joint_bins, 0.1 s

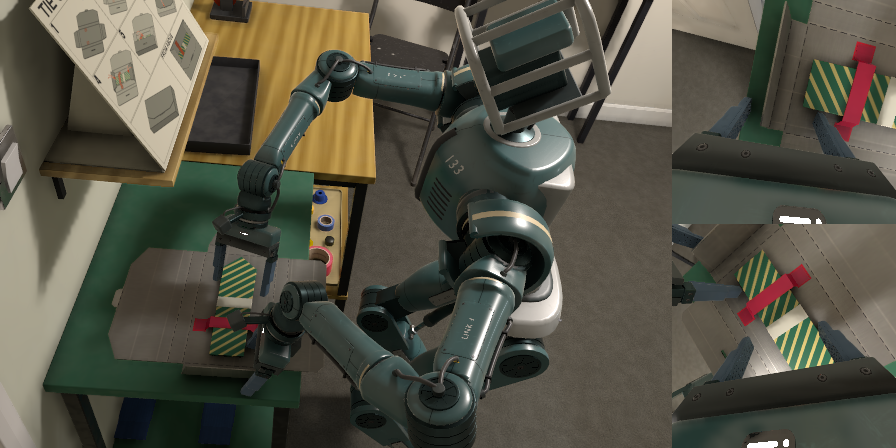R joints 96 -1 -106 73 -73 48 -4, 475 167 50, 6 47 -88, 96 -27 -8, 91. L joints 106 75 -122 126 -119 64 64, 423 327 18, 38 7 -92, 10 -99 -3, 87. Torso joints 303. Base. Camera 311 910 989, 0 -71 -71, -99 -10 10

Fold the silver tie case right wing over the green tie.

133 132 124 136 127 130 145 206 128 128 128 128 128 128 128 203 128 128 128 128
